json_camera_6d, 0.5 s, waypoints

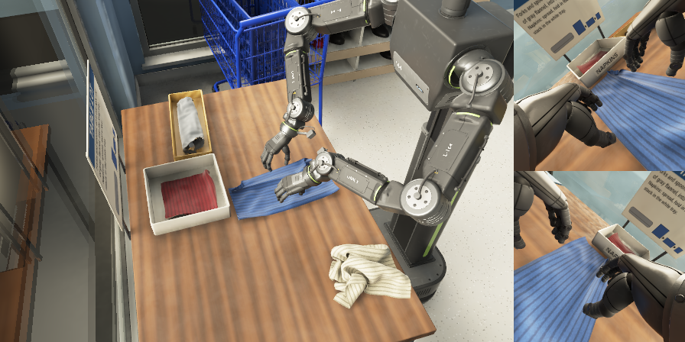R 71 -19 1418, 7 78 62, -90 32 -31, 50, tips 12 8 104, 18 71 105, 3 70 105, -11 71 102, -23 73 92. L 107 70 1334, -2 55 83, 100 -2 3, 50, tips 13 -8 105, 18 -71 105, 3 -71 105, -11 -71 102, -23 -73 91. Base. Camera 1906, -3 -67 -74
{"right": {"position": [0.071, -0.019, 1.418], "rotation": [0.440, 0.535, -0.721, -0.895, 0.322, -0.308], "gripper": 0.050, "thumb": [0.012, 0.008, 0.104], "index": [0.018, 0.071, 0.105], "middle": [0.003, 0.070, 0.105], "ring": [-0.011, 0.071, 0.102], "little": [-0.023, 0.073, 0.092]}, "left": {"position": [0.107, 0.070, 1.334], "rotation": [-0.037, -0.833, 0.553, 0.999, -0.022, 0.033], "gripper": 0.050, "thumb": [0.013, -0.008, 0.105], "index": [0.018, -0.071, 0.105], "middle": [0.003, -0.071, 0.105], "ring": [-0.011, -0.071, 0.102], "little": [-0.023, -0.073, 0.091]}, "base": [0.000, 0.000, 0.000]}

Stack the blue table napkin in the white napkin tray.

{"right": {"position": [0.076, 0.030, 1.452], "rotation": [0.440, 0.535, -0.721, -0.895, 0.321, -0.308], "gripper": 0.049, "thumb": [0.013, 0.008, 0.104], "index": [0.018, 0.071, 0.105], "middle": [0.003, 0.070, 0.105], "ring": [-0.011, 0.071, 0.102], "little": [-0.023, 0.073, 0.092]}, "left": {"position": [0.106, 0.102, 1.384], "rotation": [-0.037, -0.833, 0.553, 0.999, -0.022, 0.033], "gripper": 0.050, "thumb": [0.013, -0.008, 0.105], "index": [0.018, -0.071, 0.105], "middle": [0.004, -0.071, 0.105], "ring": [-0.011, -0.071, 0.102], "little": [-0.023, -0.073, 0.091]}, "base": [0.000, 0.000, 0.000]}
